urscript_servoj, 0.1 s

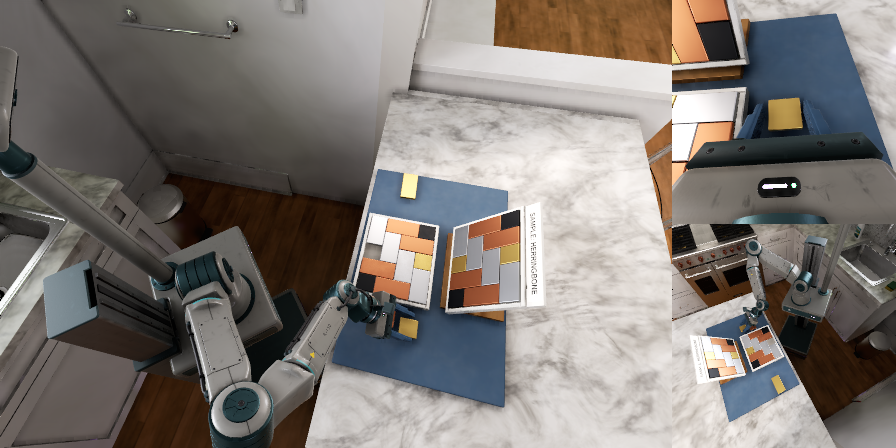R joints -87 -64 -109 137 -146 63 -69, 473 -304 35, 61 -51 -60, -64 -77 0, 55. Torso joints 559. Base. Camera 242 -425 988, 19 45 -87, 89 -46 -4
servoj([-1.5237, -1.1218, -1.9074, 2.3995, -2.5514, 1.1083, -1.2061])
rq_move(127)
set_torso([0.559])
set_base([0.000, 0.000, 0.0000])

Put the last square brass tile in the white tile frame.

rq_move(168)
set_base([0.000, 0.000, -0.0004])
